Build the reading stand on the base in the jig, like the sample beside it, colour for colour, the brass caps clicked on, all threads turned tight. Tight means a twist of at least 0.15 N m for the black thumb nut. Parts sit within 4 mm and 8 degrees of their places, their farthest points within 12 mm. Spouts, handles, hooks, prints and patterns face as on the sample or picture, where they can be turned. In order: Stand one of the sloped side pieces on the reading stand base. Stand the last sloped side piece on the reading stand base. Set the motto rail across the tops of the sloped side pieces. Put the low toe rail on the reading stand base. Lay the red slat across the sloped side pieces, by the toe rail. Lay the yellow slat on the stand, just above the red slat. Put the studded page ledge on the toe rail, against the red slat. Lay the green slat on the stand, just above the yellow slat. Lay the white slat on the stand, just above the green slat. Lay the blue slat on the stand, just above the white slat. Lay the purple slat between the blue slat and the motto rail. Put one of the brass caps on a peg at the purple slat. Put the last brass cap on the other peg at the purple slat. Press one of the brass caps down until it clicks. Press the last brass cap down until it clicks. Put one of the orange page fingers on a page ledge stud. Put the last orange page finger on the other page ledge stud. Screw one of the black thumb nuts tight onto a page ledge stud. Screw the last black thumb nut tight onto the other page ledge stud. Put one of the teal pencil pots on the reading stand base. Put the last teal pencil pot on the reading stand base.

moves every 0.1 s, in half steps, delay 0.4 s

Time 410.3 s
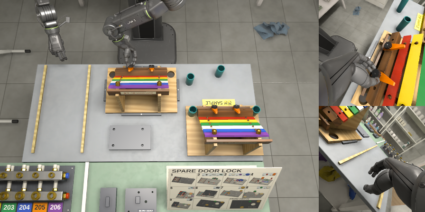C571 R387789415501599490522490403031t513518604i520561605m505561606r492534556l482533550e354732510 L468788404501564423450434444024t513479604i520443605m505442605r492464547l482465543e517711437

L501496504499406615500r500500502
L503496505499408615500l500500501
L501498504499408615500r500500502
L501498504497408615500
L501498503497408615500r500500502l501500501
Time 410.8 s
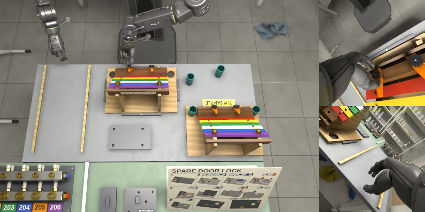C571 R387789415501599490521490403031t513518604i520561605m505561606r492534556l482533550e354732510 L468788404502563423549432446038t513486604i520436605m505436605r492466552l482467548e548723439

L503498503495406614500t499500500
L506498502495406614500
L508498502495404614500
L510500501495404614500e388650702
L512504502496402612500e357616692
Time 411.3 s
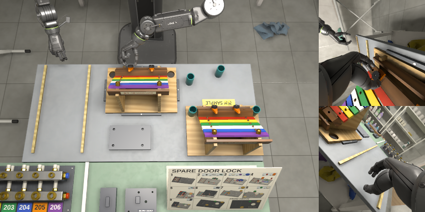C571 R387789415500599490522490403031t513518604i520561605m505561606r492534556l482533550e354732510 L467787404501565424600493496038t513486604i520436605m505436606r492466555l482467550e561753458

L512508502496402612500e337580671
L510508503497402610500e342544620
L507506504497404610500e369514557
L503502503495406610500e401494494
L501496503495412603500e423482451
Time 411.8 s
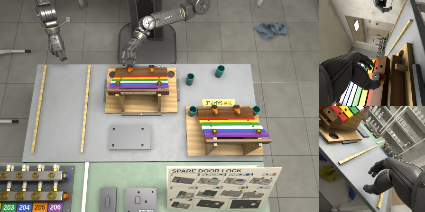C571 R387789415500599490521490403031t513518604i520561605m505561606r492534556l482533550e354732510 L467787403500565424568556548038t512486604i520436605m505436606r492466556l482467550e547777486

L501496503494426586500e444480438
L501496503495444563500e459480443
L501496503496466539500
L499496502498482520500
hold
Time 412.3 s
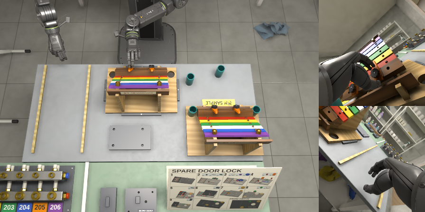C571 R387789415500599490521490403031t513518604i520561605m505561606r492534556l482533550e354732510 L468788403501565424478574564038t512486604i520436605m505436606r492466556l482467550e524782497

hold
hold
hold
L502500501t500497500i500503500m500503500
Lt500492500i500509500m500509500
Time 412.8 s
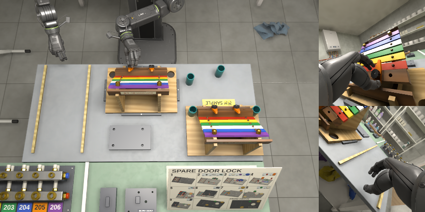C571 R387789415500599490521490403031t513518604i520561605m505561606r492534556l482533550e354732510 L468788403501564423443564552038t512486604i520436605m505436606r492466556l482467550e519779490

L503498499t500490500i500506500m500506500
Lt500496500i500506500m500506500
Lt500497500i500504500m500504500
L502498501501502498500i500502499m500502499
L502498501500510487500t501493498i499503499m500503498r500500498l500500499e523498480
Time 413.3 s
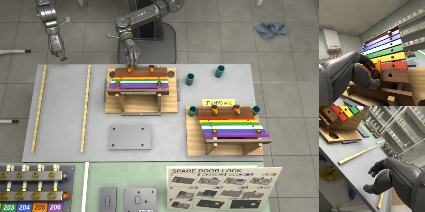C571 R387789415500599490521490403031t513518604i520561605m505561606r492534556l482533550e354732510 L468788403501564423443564552025t512480604i520442606m505442606r492466556l482467550e519779490

L502498501500522473500t502487496i499505498m500505497l500500498e538502487
L502498501501542450500t502485496i499506499m500506498r500500497e559506498
L501500503502562427500t501486496i499507498m500507498l500500498
L501500503502578408500r500500498l500500498
L501500503502588396500t500486496i499507498r500500498
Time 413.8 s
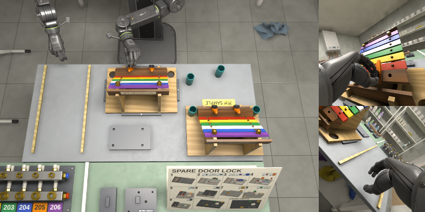C571 R387789415500599490521490403031t513518604i520561605m505561606r492534556l482533550e354732510 L468788402501564423447566553019t512477604i520446605m505446605r492466555l482467549e519779489

L501500503501592391500r500500498l501500498
L501500503500594389500
L501500504500596389500r500500498l500499498
L501498503500596387500
L503498503502598387500r499500498l500500498e586352355
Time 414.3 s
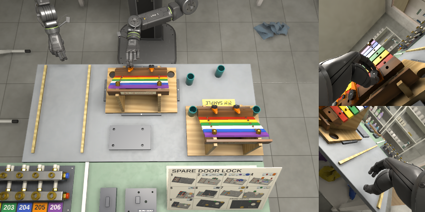C571 R387789415500599490522490403031t513518604i520561605m505561606r492534556l482533550e354732510 L468788402502565424513575564017t513476604i519447605m505447605r492466551l482467546e536779486

L503498503502596387500
L505500504504596388500
L507500504505594386500r500499499l500499499e483276356
L510500503505594386500
L512498502505594384500
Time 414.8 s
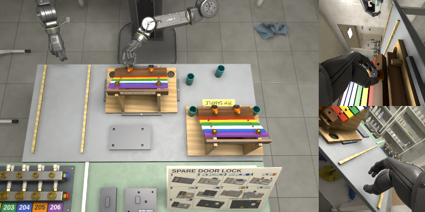C571 R388789415500599490522490403031t513518604i520561605m505561606r492534556l482533550e354732510 L467788403502563423590533529017t513477604i519447605m505447605r492466549l482466544e558763467

L514496496503592384500e372292428
L514494494503590385500e380372460
L512494495503590385500e386444481
L506496500505594386500r500499499e385482491
L503496503507596385500e379496497
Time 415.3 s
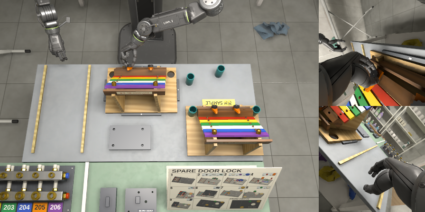C571 R387789415500599490521490403031t513518604i520561605m505561606r492534556l482533550e354732510 L467789403500563423586460467017t511477604i519448605m505447605r492465548l482465543e555723441

L501498503507594385500e383524505
L501498503504590388500e389534511
L501496503504584394500e381510519
L501496503502570413500e386484523
L499496502502552434500e404472524
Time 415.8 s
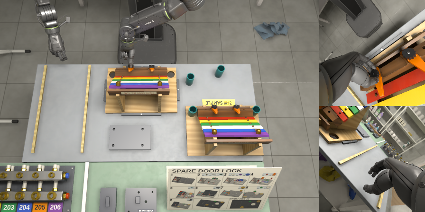C571 R387789415500599490521490403031t513518604i520561605m505561606r492534556l482533550e354732510 L469788402501563422495423437017t512476604i519447605m505446605r492465547l482465542e528708435

L501496503500532460500
L501496503500516479500
hold
hold
hold
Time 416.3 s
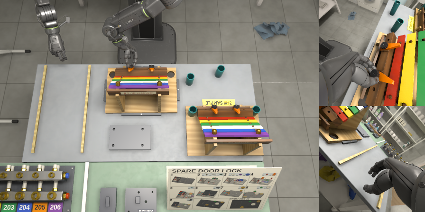C571 R387789415500599490521490403031t513518604i520561605m505561606r492534556l482533550e354731510 L468788402501564423433444452017t512477604i519447605m505447605r492464547l482465542e511708438

hold
Lt501493498i500503499m500503499
L503498505499498502500t500501500i500501500m500501500
L503496505498490512500i500499500m500499500
L502496507498478527500t500501500i500498500m500498500e537516489
L502496507498458552500t500501500i500498500m500498500e578538480
L502498507499440575500t500503500i500497500m500498500e614556479
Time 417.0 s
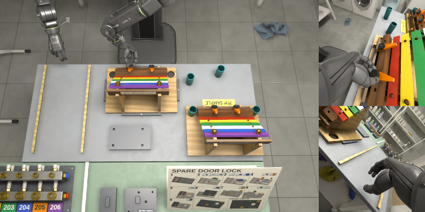C571 R387789415500599490521490403031t513518604i520561605m505561606r492534556l482533550e354731510 L468788402502564423427448455018t512477604i520447605m505446605r492464547l482465542e507707439

L505498504498424594500t500507500i500492500m500492500r500500502l500501501e623540482
L506496502498414604500r500501503l500501504
L503496503499408611500t501504500i500494500r500502506
L501496504500406613500m500498500r500501505l500501505
L501496504500406613500r500500503
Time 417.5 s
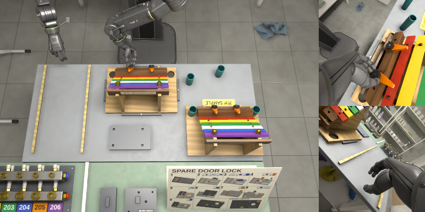C571 R387789415500599490522490403031t513518604i520561605m505561606r492534556l482533550e354731510 L468788404501564423465428440027t512481604i520442605m505441605r492465547l482465543e522713436

L501496504499406615500r500500502l501501502
L501498504497408615500r500500502l501500501
L501498504497408615500l500500501
L501498504497408615500l500500501
L501498504497408616500
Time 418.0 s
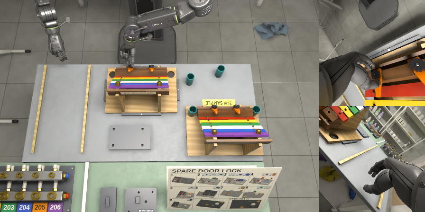C571 R387789415501599490522490403031t513518604i520561605m505561606r492534556l482533550e354731510 L468788404503564423557436449037t513485604i520436605m505436605r492466554l482467549e548723439

L503498503497406616500
L506498502495406614500
L508498502495404614500
L510500501496404612500e389650700
L512504502496402612500e357616692
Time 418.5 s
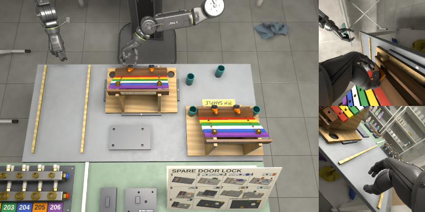C571 R387789415500599490521490403031t513518604i520561605m505561606r492534556l482533550e354731510 L467787404501565424600494496037t513485604i520436605m505436605r492466555l482467550e560745452

L512508502497402610500e341578666
L510508503497402610500e345542619
L505506504496404612500e369514557
L503502503495406610500e399494495
L501496503493412603500e423484452
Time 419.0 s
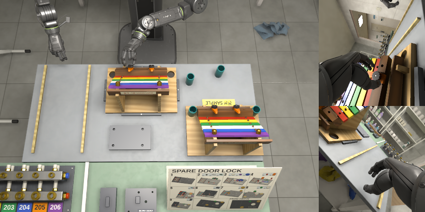C571 R387789415500599490521490403031t513518604i520561605m505561606r492534556l482533550e354731510 L467787403500565424560560552037t513485604i520436605m505436605r492466555l482467550e547777486

L499496502494428586500e444480438
L499496502495444563500e459480443
L499496504498466539500
hold
L501498504499492508500
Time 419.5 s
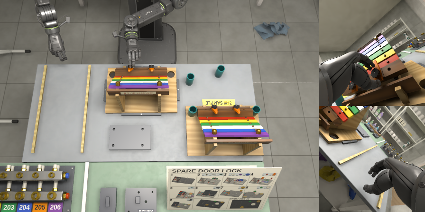C571 R387789415500599490521490403031t513518604i520561605m505561606r492534556l482533550e354732510 L469788403501565424470573562037t513485604i520436605m505436605r492466555l482467550e524782497

L501498503
hold
hold
L502500501t500498500i500502500m500503500
L503500499t500492500i500508500m500508500
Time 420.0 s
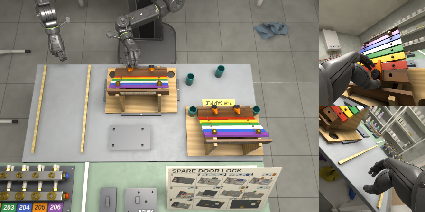C571 R387789415500599490521490403031t513518604i520561605m505561606r492534556l482533550e354732510 L468788403501564423443564552037t513485604i520436605m505436605r492466555l482467550e519779490

L501498498t500498500i500501500m500501500
L501496498t500493499i500502500m500502499r500500499l500500499
Lt500498500i500503500m500504500r500500501l501500500
L500496500501502498500t500497500r500500501e505498491
L500498500500510487500t500503500i500504500m500504500l500500501e526496479
L502498501500522473500t500499500i500501500m500500499
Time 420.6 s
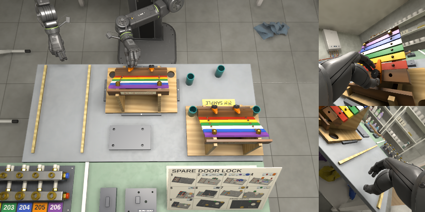C571 R387789415500599490521490403031t513518604i520561605m505561606r492534556l482533550e354732510 L468788403502564423443564552027t513481604i520440605m505441605r492466555l482467550e518779490

L502500501501542450500t501492499i500502500m500502499r500500499l500500499e561506498
L501500503502562427500t501485497i499505499m500505498r500500497l501500498
L501500504502578408500t501484496i499506498m500507498
L503500503501588398500t500485496i499506498m499508498r500500498l501500498
L503500503501592391500m499509497r500500498l500500498e631468451
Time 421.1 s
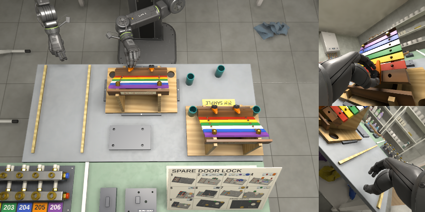C571 R387789415500599490521490403031t513518604i520561605m505561606r492534556l482533550e354732510 L468788402502564423449567554023t513480604i520444605m505445605r492466556l482467550e521779488

L501498503500596389500r500500498l500500498
L501498504500596387500r500500498l500500498
L501498503500598387500r500500498l500500498e607384372
L501498504502596387500
L503498503502596387500r500500498l500499498e557322346
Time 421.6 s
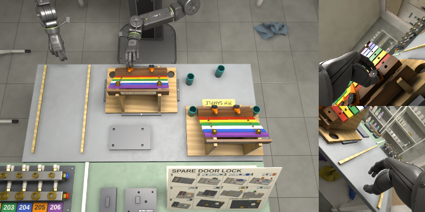C571 R387789415500599490522490403031t513518604i520561605m505561606r492534556l482533550e354732510 L468788402502565424522574564017t514476604i519446604m505446605r492466552l483467547e541778484

L505498504504596388500
L507498504504596388500
L510498503505594386500t498485495r500499499l500499499
L510498501505594386500
L511496497503592385500e372292428
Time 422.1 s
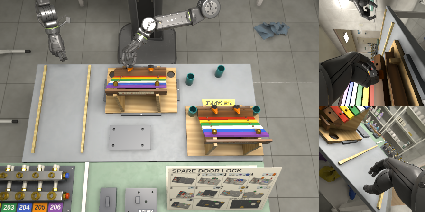C571 R388789415500599490521490403031t513518604i520561605m505561606r492534556l482533550e354731510 L467788403502563423594526523017t514476604i519447604m504447604r492466550l482467545e560757461

L512494495503592385500i500503499r499499499e375368458
L510494495503592385500e383438480
L506494500505594384500e383482490
L503496503507594385500
L501496504507594385500e383524505
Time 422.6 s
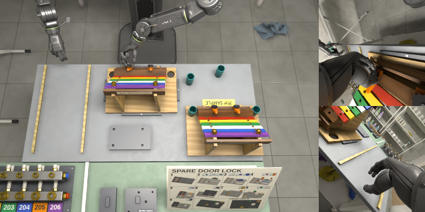C571 R387789415500599490521490403031t513518604i520561605m505561606r492534556l482533550e354731510 L467789403500563423580454463017t512476604i519448604m504447604r492465548l482466543e550716438

L499496504506592389500e385532512
L499498504503586396500e381512519
L499498504502570413500e388490523
L501498504500552435500e405478522
L501498504501532458500
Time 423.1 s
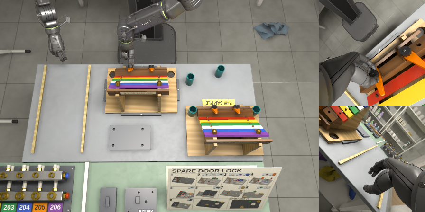C571 R387789415500599490521490403031t513518604i520561605m505561606r492534556l482533550e354731510 L469788402501563423485424437017t512476604i520447604m504446605r491465547l482465543e524710436

hold
hold
hold
L501498503
Lt500488497i499503500m501507497r500499499l500499500
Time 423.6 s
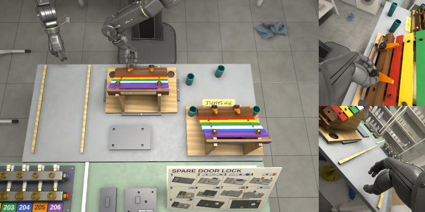C571 R387789415500599490521490403031t513518604i520561605m505561606r492534556l482533550e354731510 L468788402501564423431445453017t513476604i520447604m504446605r491465547l482465543e509707439

Lt499493498i500501500m501505498
Lt500498500i500501500m500502500r500499500l500501500
L503496505499498502500t500501500i500500499m499500500r500501500l500501500
L503496505498490512500t500501500i500499500m499499500
L502496507500478527500t500501500i500498500m500498500e537514489
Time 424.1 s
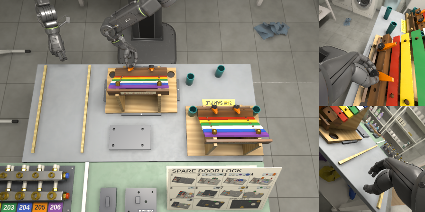C571 R387789415500599490521490403031t513518604i520561605m505561606r492534556l482533550e354731510 L468788402502564423427448455017t513476604i520446605m505446605r491464547l482465543e507707439

L500498506498458552500t500502500i500497500e579540481
L502498507499440575500t500505500i500494500m500494500r500500501l501500501e614554479
L505498504498422594500t500507500i500492500m500493500l501501503e623540482
L506496502498414604500r500501505
L503496503499408609500r500501504l500501505
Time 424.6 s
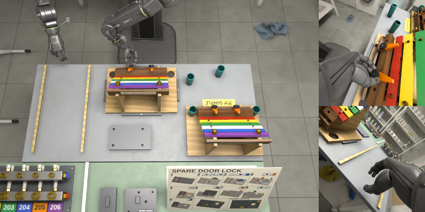C571 R387789415500599490521490403031t513518604i520561605m505561606r492534556l482533550e354731510 L468788403502564423435442451021t513478604i520444605m505443605r491465547l481466543e509707439

L501496504498408613500m501499500
L501496504497406615500t500501500i500500501r500500502
L501496504499406615500
L501496504499408615500r500500502l501500501
L501498504499408615500
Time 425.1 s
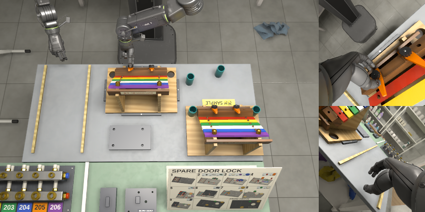C571 R387789415500599490522490403031t513518604i520561605m505561606r492534556l482533550e354731510 L468788403502564423511423437036t513485604i520436605m505436605r492466551l482467547e532715436

L501498504497408615500r500500502
L501498504497408615500l500500501
L503498503495406616500
L506498502495406614500
L508498502495404614500
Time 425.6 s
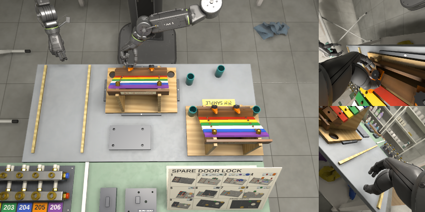C571 R387789415500599490522490403031t513518604i520561605m505561606r492534556l482533550e354731510 L467788404502565424593471478037t513485604i520436606m506436605r492466554l482467549e559739448

L510500501496404612500e388650702
L512504502496402612500e357616694
L512508502496402612500e338578667
L509508505496402612500e345542619
L505506504497404610500e369514557
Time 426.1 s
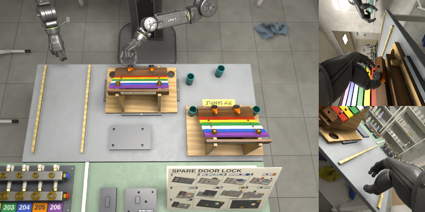C571 R387789415500599490521490403031t513518604i520561605m505561606r492534556l482533550e354731510 L466787404500565424587538533037t513485604i520436606m506436605r492466555l482467550e557767472

L501500503495408608500e399494495
L501496503495412603500e423484452
L499496502494426586500e444480438
L501496504495444563500e459480443
L499496504496466539500
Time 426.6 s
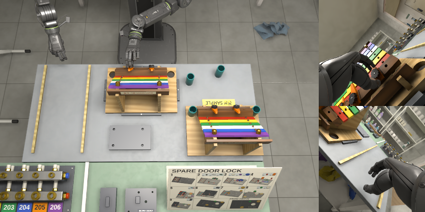C571 R387789415500599490521490403031t513518604i520561605m505561606r492534556l482533550e354731510 L468788403501566425506575566037t513485604i520436606m506436605r492466555l482467550e530783500

L499496504498482520500
hold
L501498503
hold
hold
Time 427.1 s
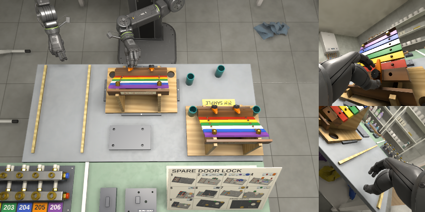C571 R387789415500599490521490403031t513518604i520561605m505561606r492534556l482533550e354731510 L468788403501564423445565553037t513485604i520436606m506436605r492466555l482467550e519779491

hold
hold
hold
L504498501
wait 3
L502500501t500497500i500504500m500503500
Lt500492500i500506500m500505500
L501500498t500490500i500507500m500505500
L501498498t500496500i500507500m500505500
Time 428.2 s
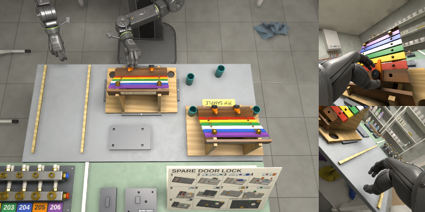C571 R387789415500599490521490403031t513518604i520561605m505561606r492534556l482533550e354731510 L468788403501564423443564552037t513485604i520436606m506436605r492466555l482467550e519779490

L500496500t500497500m500505500
L500496500501502498500i500502499m500501499e503498490
L500496500500510487500t501492498i499503498m500502498r500500499l500500498e524498478
L502498501500522473500i499503499r500500497l501500498e536502486
L502500501501542450500t501494498m500501500e558508502
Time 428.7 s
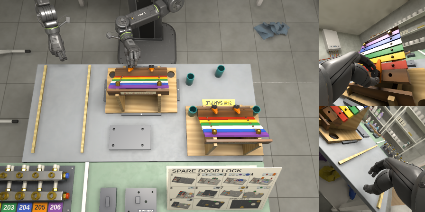C571 R387789415500599490521490403031t513518604i520561605m505561606r492534556l482533550e354731510 L468788403501564423443564552022t513478604i520445606m506443605r492466555l482467550e519779490

L501500503502562427500t500494499i500505499m500502500r500500498l501500498
L501500503502578408500t500492498i500506498m500503499r500500498
L501500503502586396500t500490497m500504499r500500498l500500498
L501500503501592391500t501488497i499506499r500500498l500500498
L501500503500594389500t501486496i499506498m499504499r500500498
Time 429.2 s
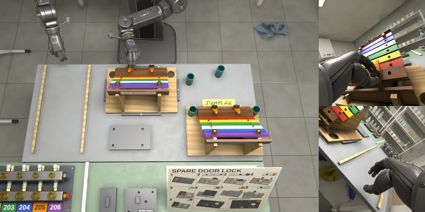C571 R387789415500599490521490403031t513518604i520561605m505561606r492534556l482533550e354731510 L468788402501564423462571559019t513477604i519445605m506444604r492466553l483467548e523779488

L503498505500596389500t501485496i499507498m499505499r500500498l500499498
L503498503500598389500r500499498e609384373
L503498503502598387500l500499498
L503500503502596387500r500499499
L505500504505594386500
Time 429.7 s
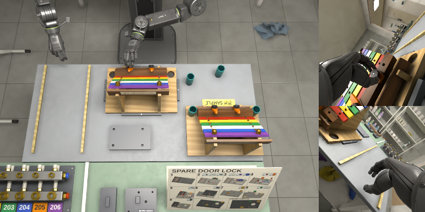C571 R387789415500599490522490403031t513518604i520561605m505561606r492534556l482533550e354731510 L468788402502564423550566557018t512476604i520447605m505446604r492466550l482467545e546776482

L507500504505594386500e481274355
L510500503505594386500t503485496m500505498r499499499l500499499e438260371
L510500501505594386500e394260397
Re503506499 L514496496503592384500e375300431
L513494493503590384500e380372460
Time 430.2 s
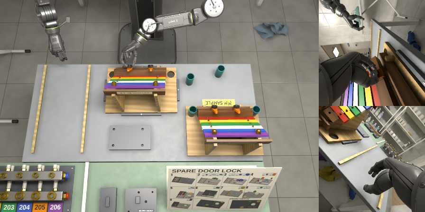C571 R387789415500599490521490403031t513518604i520561605m505561606r492534556l482533550e354731510 L467788403501563422600496498017t511477604i520448605m505446604r492465548l482466543e561742450

L510494495503592384500e389440480
L506496500505594386500e385480491
L503498503507594385500t502486496m500504498
L503498503507594387500e381520504
L501498503504590388500e385532512
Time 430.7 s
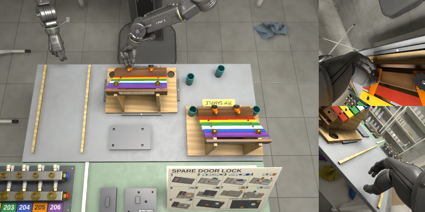C571 R387789415500599490521490403031t513518604i520561605m505561606r492534556l482533550e354731510 L468789403502562422560437451017t512476604i520447605m505446604r491464547l482465542e545711436

L501498503504584394500e383512519
L501498503502570413500e386488523
L501496503502552434500e407478523
L501496503501532458500
Lt501485495i498507498
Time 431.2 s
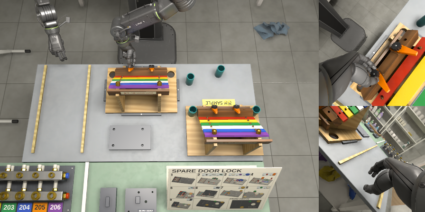C571 R387789415500599490521490403031t513518604i520561605m505561606r492534556l482533550e354732510 L468788402500563423467427440017t512476604i520447605m505446604r491464547l482465542e524709436

Lt500490497i499505498m501502499r500499500
hold
hold
Li499505499
Lt501493498i499504499m500503499
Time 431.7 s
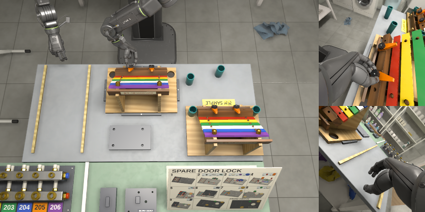C571 R387789415500599490521490403031t513518604i520561605m505561606r492534556l482533550e354732510 L468788402501564423428448455017t513476604i520447605m505446604r491464547l482465542e508707439

Lt500498500i500501500m500501500
L503498505499498502500t500501500i500500499m500499500
L503496505500490513500t500501500i500499500m500499500
L502496507500478527500t500501500i500498500m500498500e537514489
L502498507498458552500t500502500i500497500m500497500e579540481
L505498506497438575500t500506500i500494500m500494500r500501501l500500501e614556479
L506498502498422594500t501507500i500493500m500494500r500500503l501502502e625540483
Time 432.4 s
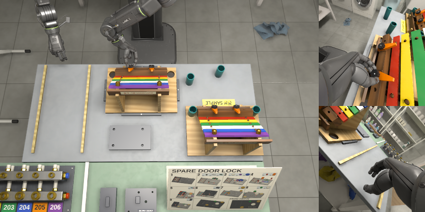C571 R387789415500599490521490403031t513518604i520561605m505561606r492534556l482533550e354732510 L468788402502564423427448455020t512478604i520446605m506445604r491464547l482465542e507707439

L506496502498414604500i500494501m500495501r500501504l500501503
L503494503499408611500r500503504l500501505
L500496506498408613500r500502504l500501504
L501496504498406613500r500501504l500500503
L501498504499406615500
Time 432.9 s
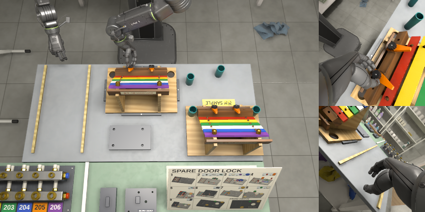C571 R387789415500599490522490403031t513518604i520561605m505561606r492534556l482533550e354732510 L468788403501564423465428440031t512483604i520440605m506438604r491464548l482465543e522713436

L501498503499408615500l501500501
L501498504499408615500
L501498504497408615500
L501496504497408615500l500500501
L503496503495406616500
